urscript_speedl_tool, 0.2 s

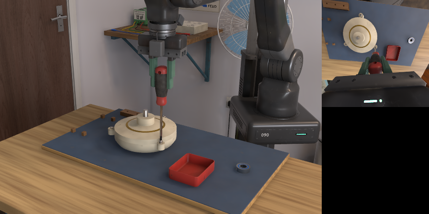R 5 308 974, 0 100 1, 92 0 -38, 31. Camera 529, 0 36 93, 100 -1 0

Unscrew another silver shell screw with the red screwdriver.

speedl(in_tool([-0.004, -0.010, 0.000, 0.00, 0.01, -2.16]), a=5)
rq_move(205)
